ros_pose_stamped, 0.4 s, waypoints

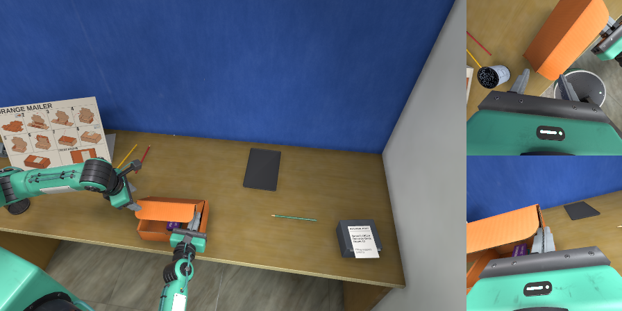R 552 -116 128, 96 24 -11, 24 -97 -6, 2. L 483 60 232, 31 -6 -95, -67 -72 -17, 62. Base. Camera 107 -496 1094, 58 29 -76, 41 -91 -4
right_pose: {position: {x: 0.5520, y: -0.1162, z: 0.1283}, orientation: {x: -0.742, y: -0.071, z: -0.659, w: 0.100}}
right_gripper: {position: 0.0020}
left_pose: {position: {x: 0.4833, y: 0.0604, z: 0.2316}, orientation: {x: -0.914, y: 0.374, z: -0.156, w: 0.028}}
left_gripper: {position: 0.0615}
base: {forward: 0.0000, left: 0.0000, turn_left: 0.000}

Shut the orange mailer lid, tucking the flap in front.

right_pose: {position: {x: 0.5520, y: -0.1163, z: 0.1277}, orientation: {x: -0.745, y: -0.068, z: -0.656, w: 0.099}}
right_gripper: {position: 0.0003}
left_pose: {position: {x: 0.5194, y: 0.0025, z: 0.2190}, orientation: {x: -0.828, y: 0.559, z: -0.029, w: 0.008}}
base: {forward: 0.0001, left: 0.0001, turn_left: -0.001}
